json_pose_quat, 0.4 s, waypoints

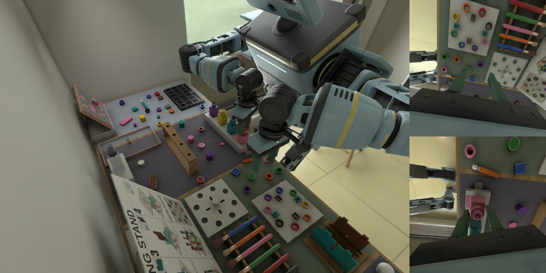R 327 82 99, 0 0 -100, 91 41 0, 37. L 410 303 172, 0 0 -100, 100 10 0, 48. Base. Camera 728 602 666, -30 -67 -68, -90 43 -3
{"right": {"position": [0.327, 0.082, 0.099], "rotation": [0.002, -0.543, -0.840, -0.001], "gripper": 0.037}, "left": {"position": [0.410, 0.303, 0.172], "rotation": [0.000, -0.673, -0.740, 0.001], "gripper": 0.048}, "base": [0.000, 0.000, 0.000]}

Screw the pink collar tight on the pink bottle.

{"right": {"position": [0.326, 0.081, 0.098], "rotation": [0.001, -0.099, -0.995, 0.000]}, "left": {"position": [0.410, 0.303, 0.173], "rotation": [0.002, -0.673, -0.740, 0.000]}}
